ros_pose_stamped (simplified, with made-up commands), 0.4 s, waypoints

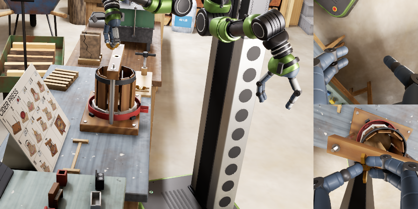R 400 -87 342, -1 2 -100, 5 -100 -2, 6, tips 0 -13 129, 12 8 130, -12 12 130. L 38 507 360, 0 0 -100, -60 80 0, 63, tips 0 41 145, 12 -39 146, -12 -39 146. Base. Camera 838 1478 905, -35 -83 -44, -93 35 8
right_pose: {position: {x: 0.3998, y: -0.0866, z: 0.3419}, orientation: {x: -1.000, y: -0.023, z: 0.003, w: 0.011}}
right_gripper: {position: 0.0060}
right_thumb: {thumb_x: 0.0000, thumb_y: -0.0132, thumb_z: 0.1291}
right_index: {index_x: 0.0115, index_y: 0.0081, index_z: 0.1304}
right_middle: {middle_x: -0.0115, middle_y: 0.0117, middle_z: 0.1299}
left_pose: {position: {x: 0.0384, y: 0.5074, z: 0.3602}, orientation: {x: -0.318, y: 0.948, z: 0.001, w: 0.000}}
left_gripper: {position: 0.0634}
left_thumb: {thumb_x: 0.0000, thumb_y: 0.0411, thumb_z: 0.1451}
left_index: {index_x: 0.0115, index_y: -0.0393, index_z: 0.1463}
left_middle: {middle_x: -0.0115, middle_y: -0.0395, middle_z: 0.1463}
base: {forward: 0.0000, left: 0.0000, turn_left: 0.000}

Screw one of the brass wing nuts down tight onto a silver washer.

right_pose: {position: {x: 0.4147, y: -0.0110, z: 0.3166}, orientation: {x: -0.997, y: -0.079, z: 0.003, w: 0.022}}
right_gripper: {position: 0.0000}
right_thumb: {thumb_x: 0.0000, thumb_y: -0.0067, thumb_z: 0.1255}
right_index: {index_x: 0.0115, index_y: 0.0033, index_z: 0.1275}
right_middle: {middle_x: -0.0115, middle_y: 0.0068, middle_z: 0.1272}
left_pose: {position: {x: 0.0389, y: 0.5080, z: 0.3599}, orientation: {x: -0.318, y: 0.948, z: 0.001, w: 0.001}}
left_gripper: {position: 0.0635}
left_thumb: {thumb_x: 0.0000, thumb_y: 0.0413, thumb_z: 0.1451}
left_index: {index_x: 0.0115, index_y: -0.0396, index_z: 0.1463}
left_middle: {middle_x: -0.0115, middle_y: -0.0398, middle_z: 0.1463}
base: {forward: -0.0001, left: 0.0001, turn_left: 0.000}
